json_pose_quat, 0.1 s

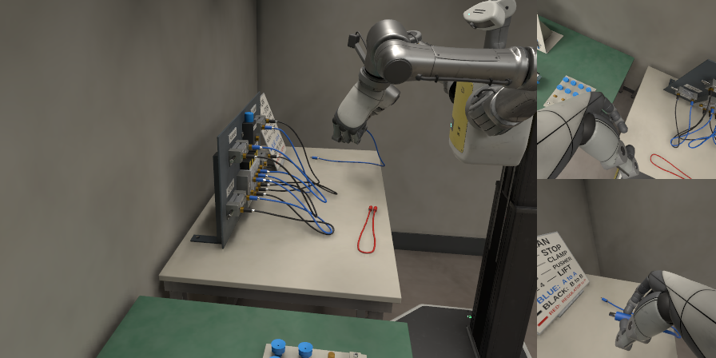R 455 -412 224, 56 0 -83, -1 -100 -1, 0, tips 18 39 121, 19 61 123, 7 49 67, -11 47 60. L 458 502 463, -12 -74 -67, -60 -48 64, 12, tips 16 -31 122, 18 -71 124, 7 -47 80, -11 -43 71. Base. Camera 471 1555 759, 16 -91 -37, -99 -17 0
{"right": {"position": [0.455, -0.412, 0.224], "rotation": [0.002, -0.956, 0.004, -0.293], "gripper": 0.000, "thumb": [0.018, 0.039, 0.121], "index": [0.019, 0.061, 0.123], "middle": [0.007, 0.049, 0.067], "ring": [-0.011, 0.047, 0.060]}, "left": {"position": [0.458, 0.502, 0.463], "rotation": [0.402, 0.856, -0.315, 0.075], "gripper": 0.012, "thumb": [0.016, -0.031, 0.122], "index": [0.018, -0.071, 0.124], "middle": [0.007, -0.047, 0.080], "ring": [-0.011, -0.043, 0.071]}, "base": [0.000, 0.000, 0.000]}

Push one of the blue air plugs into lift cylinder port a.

{"right": {"position": [0.446, -0.385, 0.255], "rotation": [0.000, -0.957, 0.026, -0.289], "thumb": [0.021, 0.065, 0.108], "index": [0.025, 0.036, 0.107]}, "left": {"rotation": [0.403, 0.856, -0.314, 0.075], "thumb": [0.017, -0.031, 0.122], "index": [0.018, -0.070, 0.124], "middle": [0.006, -0.047, 0.079]}}
